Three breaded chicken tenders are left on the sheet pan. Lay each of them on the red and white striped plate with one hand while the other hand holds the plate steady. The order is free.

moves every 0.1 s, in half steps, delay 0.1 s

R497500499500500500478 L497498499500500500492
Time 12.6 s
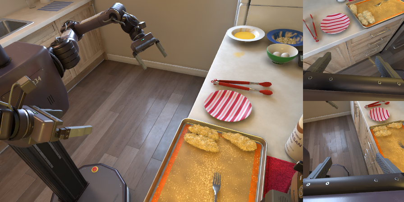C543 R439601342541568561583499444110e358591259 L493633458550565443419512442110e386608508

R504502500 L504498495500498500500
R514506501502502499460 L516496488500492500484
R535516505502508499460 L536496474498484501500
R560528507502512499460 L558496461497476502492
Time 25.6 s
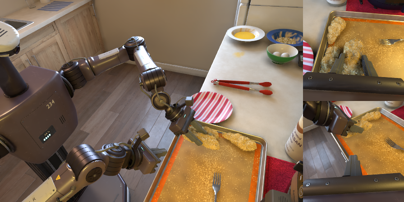C543 R497653349564561547559500419000e395625271 L533661366566567466454500411042e471616463

hold
L497496499
hold
hold
L502498508499506498500
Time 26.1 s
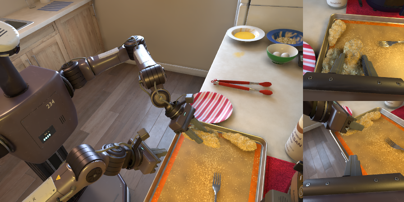C543 R497653349564562546559500419000e395625271 L533659366566567466455500411042e471614463

R498498501 L509496520501512497500
R504500511 L521494539501522497500
R511500523 L530492552501530497500
R525502543 L534494561502532496500
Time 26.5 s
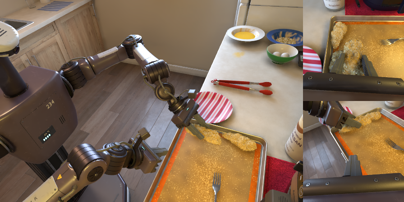C543 R498654350564561547559500419000e396625272 L536659372563566458444501417042e468616469

R537504562 L534492561502534496500
R546508575502500499500 L534492561502534496500
R550508582 L534492561502534496500
R551506583501500497500 L533492560502534496500
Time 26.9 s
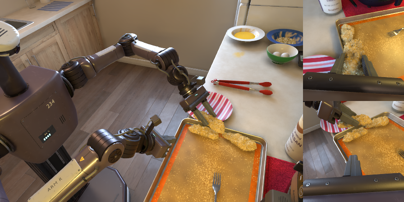C543 R507655365564561547559500419000e406625280 L544658386552565445425504434042e461619481

R550504584 L530492559502534496500
R550506584501500497500 L530492559503534498500
R551506583 L531494561503534498500
R551506583502500499500 L531494561502536496500
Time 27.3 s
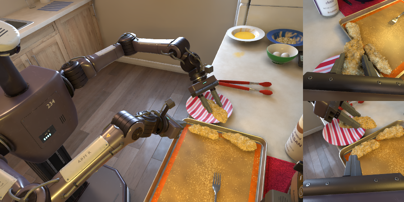C543 R519657384564560547560500420000e419624297 L552657399537566435411507456042e460619483

R551506583503500498500 L531494561502534496500
R544510571 L529496557503534498500e541460427
R536514558 L527500554501532497500e543456407
R527524538 L521510536501522495500e535480417
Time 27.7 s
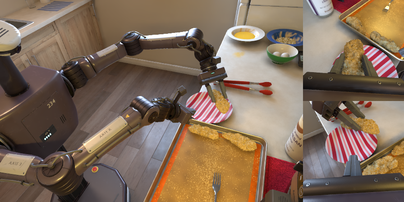C543 R529659399564560548560501420000e427623317 L559657411522566429403508478042e466614473

R519536524 L512532516502512496500e524506446
R512536512 L501542502502506499500
R507526508 L498532497
R501514502 L495516496
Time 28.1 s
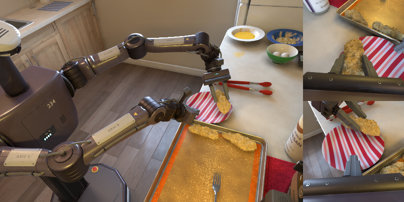C543 R535667406564559548560501420000e428626328 L563664416515567427401511490042e470612463

hold
L493498500
hold
R496498500
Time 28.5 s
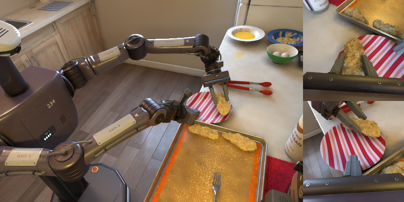C543 R535668406565559548560500420000e428627329 L563665416515567427401511490042e471614463

R496498500499500498500
L494498497
hold
hold
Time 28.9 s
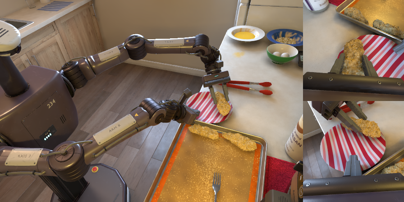C543 R535668406565559548560500420000e428627328 L563665416515567427401511490042e471614463

hold
R495504499
R494512497 L495498499
R494510497 L495502499
R495506496 L495504499
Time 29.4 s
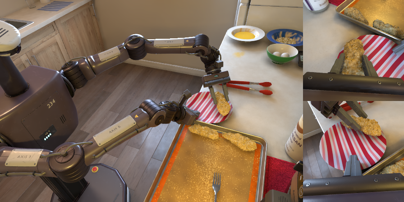C543 R535670406565559548560500420000e428628328 L563665416515567427401511489042e471614463

R496502498 L495508499
L495510499
L495512499
L495512499
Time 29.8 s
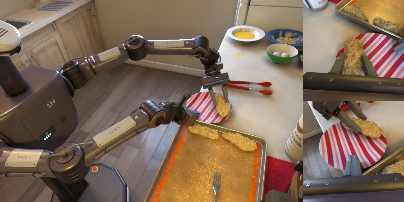C543 R535670406565559548560500420000e428628328 L563668416515567427401511489042e471615464

L495510499
L495506499
hold
hold
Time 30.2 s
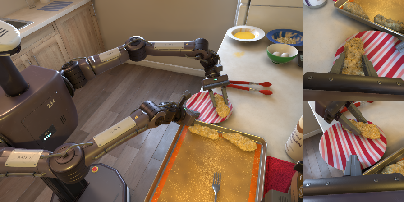C543 R535670406565559548560500420000e428628328 L562670416515567427401511489042e471616464

hold
L495498499500500500516
hold
hold
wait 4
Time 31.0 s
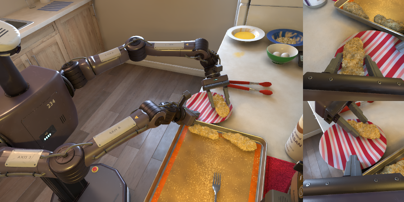C543 R535670406565559548560500420000e428628328 L562670416515567427401511489058e471616464

hold
L495492499
L496480500
L493466504
R494502497 L492452507
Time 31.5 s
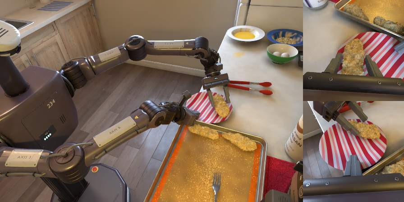C543 R535670406565559548560500420000e428628328 L562668416515567427401511489058e471615464

L490442506500498500500
L485438502500492500500
R495496496 L475456489499484503500
R491484493 L468478473498474504500
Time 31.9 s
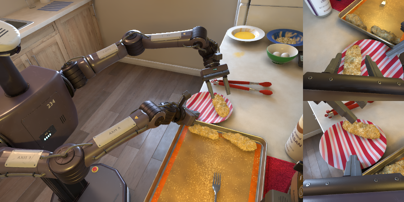C543 R535670406565558548560500420000e428628327 L561656417518566427402510485058e468610466

R483464487 L463492461498468504500
R471442475500502500500 L461492458498466501500
R458442453501504502500 L459494454498466501500
R445462430501506502500 L459494454497468502500
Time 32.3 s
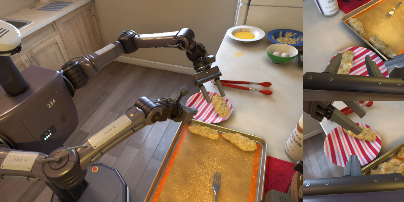C543 R531662402566559547559500419000e428625322 L553654409533566433408508462058e460616482

R439480415499506503500 L462498455497468502500
R437486412499506503500 L463498457498466504500
R436486415498508501500 L462500460498466504500
R434486416498508501500 L461498461497466502500
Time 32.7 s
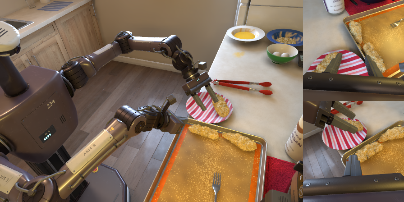C543 R518657384567560544554500416000e421624302 L546654399548566442420505440058e455619488

R436486419499506503500 L461498461497466502500
R441488423499506503500 L461498461498468504500
R453492437499506503500 L462498460499468503500
R468496458 L462498460499466503500
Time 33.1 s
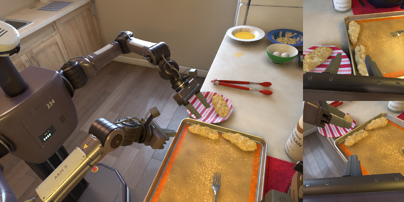C543 R505654367569561539550500413000e411624285 L537654391560566454438502422058e456618486

R482496478 L465500465498470504500
L473500474497478502500
R496498500 L482498485498486501500
hold
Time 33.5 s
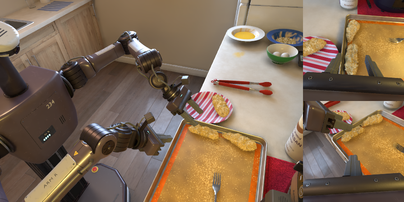C543 R503654363569561539549500413000e406624280 L531654384567566466455500411058e462616479

hold
hold
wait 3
L499498498
hold
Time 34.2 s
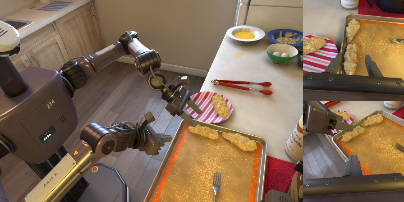C543 R502654363569562539549500413000e406624280 L531654384567566467456500410058e463615478

hold
hold
L504508495
L512520493
L522534487500498500500
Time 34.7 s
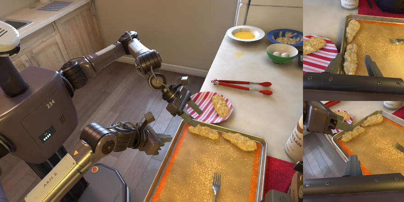C543 R502654363569562539549500413000e406624280 L531654384567566467456500410058e463615477

L529544483500496500500e515506477
L522544487
L510538494
L501532497
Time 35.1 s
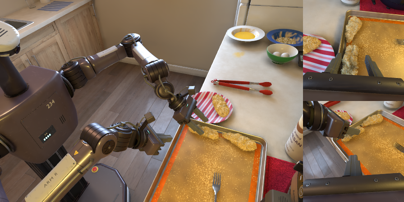C543 R503654363569562539549500413000e406624280 L538664380567567468457500410058e466617474

L498522497
L496514493502500499503
L493506488500500500503
R499500498 L490500483
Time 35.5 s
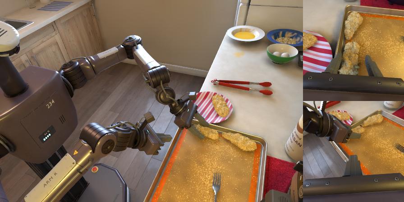C543 R502653363569561539549500413000e406624280 L538669380568566468457500410058e466619473

L490498483
L494500494
L499502505
L500506507
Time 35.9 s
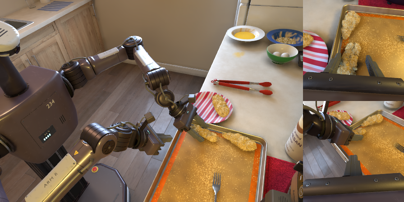C543 R502654363569562539549500413000e406624280 L537669378568566468457500409061e467619472

L500510504
hold
hold
L497498499500500500490
